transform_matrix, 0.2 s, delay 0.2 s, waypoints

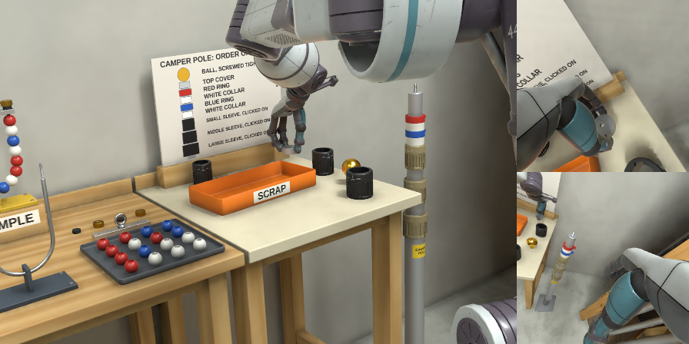R 540 -363 1166, 0 0 -100, 100 0 0, 119, tips 21 -14 152, 30 130 154, 6 130 155. L 983 128 892, -2 -2 -100, -88 -48 2, 40, tips 21 -28 153, 30 -89 154, 6 -88 154. Camera -815 522 1367, 95 -15 -29, -18 -98 -7
right matrix: -0.001 1.000 -0.002 0.540 1.000 0.001 -0.001 -0.363 -0.001 -0.002 -1.000 1.166; gripper: 0.119; thumb: 0.021 -0.014 0.152; index: 0.030 0.130 0.154; middle: 0.006 0.130 0.155
left matrix: 0.481 -0.877 -0.017 0.983 -0.877 -0.480 -0.015 0.128 0.005 0.022 -1.000 0.892; gripper: 0.040; thumb: 0.021 -0.028 0.153; index: 0.030 -0.089 0.154; middle: 0.006 -0.088 0.154

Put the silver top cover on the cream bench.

right matrix: -0.001 1.000 0.001 0.540 1.000 0.001 -0.001 -0.363 -0.001 0.001 -1.000 1.166
left matrix: 0.481 -0.877 -0.005 0.988 -0.877 -0.481 -0.014 0.133 0.010 0.011 -1.000 0.847; gripper: 0.025; thumb: 0.022 -0.040 0.151; index: 0.029 -0.079 0.153; middle: 0.006 -0.085 0.153
